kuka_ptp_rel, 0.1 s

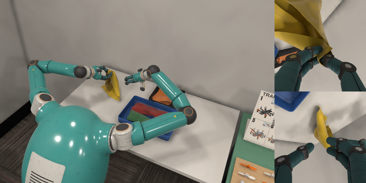R joints 112 77 -53 113 109 -60 -73, 527 -62 188, 24 67 -70, -77 57 28, 24, tips 0 -21 146, 12 20 147, -12 20 147. L joints 104 77 -53 138 -137 73 120, 559 106 172, 83 -31 -46, 54 58 61, 0, tips 0 4 146, 12 -4 147, -12 -4 147. Torso joints 319. Base. Camera -632 -590 1163, 71 29 -64, 42 -91 5

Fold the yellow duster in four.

R: PTP_REL {A1 -0.77, A2 0.57, A3 0.36, A4 0.71, A5 -0.09, A6 0.96, A7 -0.78}
R: GRIP(24.4)
L: PTP_REL {A1 0.95, A2 1.11, A3 0.11, A4 -0.57, A5 2.26, A6 -1.49, A7 -4.65}
